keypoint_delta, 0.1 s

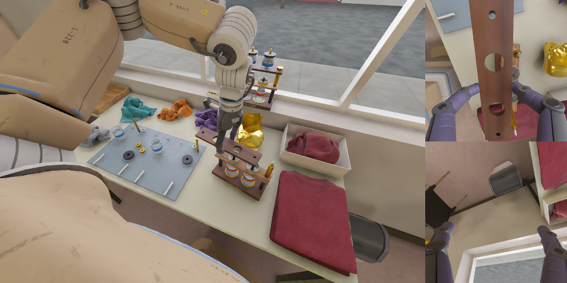R 602 256 20, 32 91 26, -63 0 77, 126, tips 0 -74 146, 0 74 147. L 46 392 342, 1 100 0, 56 0 83, 43, tips 0 30 146, 0 -30 146. Base. Head 36 48. Camera 626, 0 74 67, 100 0 0

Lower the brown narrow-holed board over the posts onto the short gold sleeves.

R500500500500500500500500500t500500500i500500500 L508501501491500487508500511t500478493i500532489 B500500500 E500500
